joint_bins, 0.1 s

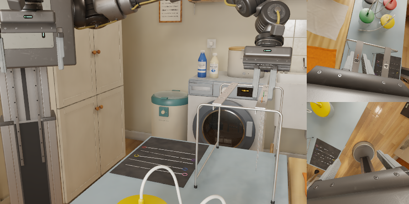R joints 139 -12 -131 100 -31 40 -155, 456 34 1178, 0 0 -100, 0 -100 0, 110. L joints -62 126 32 64 -32 44 74, 629 548 1099, 35 -36 -87, -71 -70 1, 23. Torso joints 832. Camera 1192 27 1263, -90 37 -24, 38 92 -1

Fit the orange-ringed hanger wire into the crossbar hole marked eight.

128 128 128 128 128 128 128 255 130 128 127 128 127 129 128 54 128
